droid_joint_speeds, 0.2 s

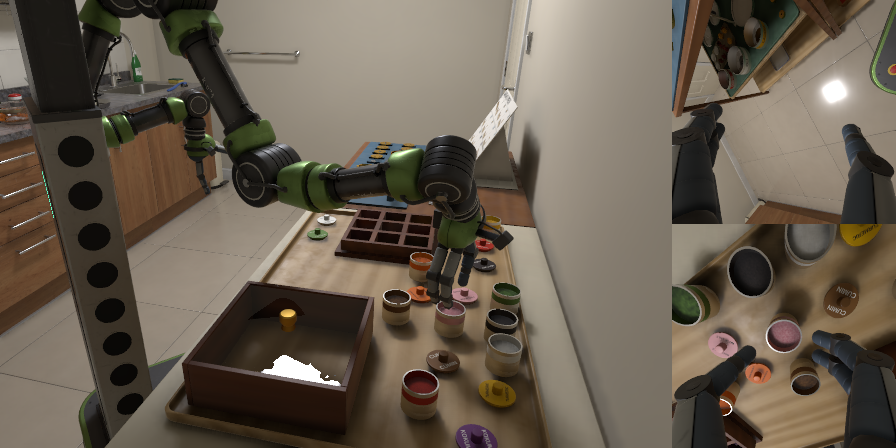R joints 69 27 81 41 -101 105, 343 -706 92, 0 0 -100, -96 -29 0, 62, tips 0 -40 145, 12 39 147, -12 39 147. L joints -1 -35 139 0 -109 0, 307 218 57, 57 0 -82, -82 0 -57, 126, tips 0 75 145, 12 -74 147, -12 -74 147. Torso joints 642. Base. Camera -215 -1165 510, 52 76 -40, 82 -57 1

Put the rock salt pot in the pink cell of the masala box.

[-0.01, -0.02, -0.15, -0.02, 0.13, -0.10, 0.58, 0.000, 0.036, 0.000, 0.000, -0.027, 0.000, 0.000, -0.027, 0.000, 0.00, 0.00, 0.00, 0.00, 0.00, 0.00, 0.00, 0.000, 0.000, 0.000, 0.000, 0.000, 0.000, 0.000, 0.000, 0.000, 0.000, 0.000, 0.000, 0.00]
